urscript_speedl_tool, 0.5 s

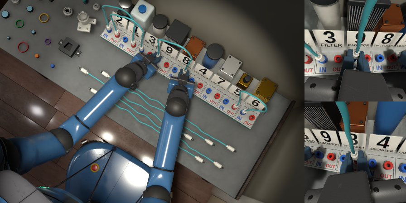R 120 1403 347, 19 68 71, 97 0 -25, 14. L 12 1402 414, 50 68 54, 74 0 -68, 12. Base. Camera 1497, 0 99 17, 100 0 0

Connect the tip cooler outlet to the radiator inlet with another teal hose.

speedl(in_tool([-0.039, 0.001, 0.033, 0.00, 0.00, 0.00]), a=5) # right
rq_move(254) # right
speedl(in_tool([-0.038, -0.002, 0.034, 0.01, -0.01, 0.01]), a=5) # left
rq_move(255) # left
set_base([0.000, 0.000, 0.000])
